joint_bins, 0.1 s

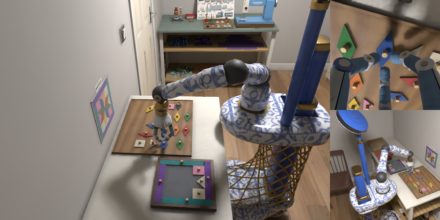R joints -64 60 -61 96 59 63 0, 513 205 859, 0 0 -100, 96 -28 0, 19, tips 0 -17 146, 15 9 146, -15 9 146. Torso joints 530. Base. Camera 377 1150 1717, 10 -80 -59, -99 -9 -5

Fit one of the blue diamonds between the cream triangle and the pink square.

129 129 129 128 129 127 128 34 128 128 128 128 128 128 128 128 128 128 128 128 128
